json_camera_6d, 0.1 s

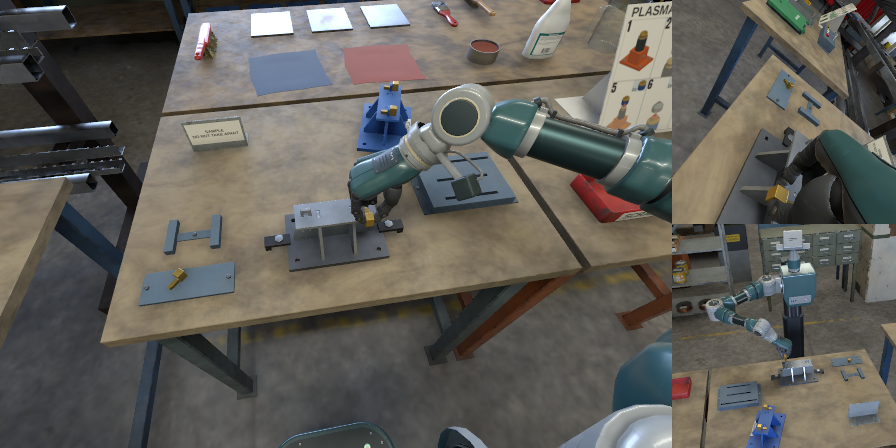R 58 -12 553, -1 57 82, -100 6 -6, 2, tips 15 34 125, 16 59 126, 7 45 63, -10 43 56, -22 42 50. Base. Head -10 54. Camera 556, 0 -59 -81
{"arm": {"position": [0.058, -0.012, 0.553], "rotation": [0.083, 0.823, -0.562, -0.996, 0.061, -0.057], "gripper": 0.002, "thumb": [0.015, 0.034, 0.125], "index": [0.016, 0.059, 0.126], "middle": [0.007, 0.045, 0.063], "ring": [-0.010, 0.043, 0.056], "little": [-0.022, 0.042, 0.050]}, "base": [0.000, 0.000, 0.000], "head": [-0.170, 0.940]}

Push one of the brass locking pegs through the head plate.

{"arm": {"position": [0.058, -0.012, 0.560], "rotation": [0.093, 0.816, -0.570, -0.996, 0.069, -0.064], "gripper": 0.000, "thumb": [0.016, 0.045, 0.121], "index": [0.017, 0.049, 0.123], "middle": [0.007, 0.045, 0.063], "ring": [-0.010, 0.043, 0.056], "little": [-0.021, 0.041, 0.051]}, "base": [0.000, 0.000, 0.000], "head": [-0.168, 0.940]}
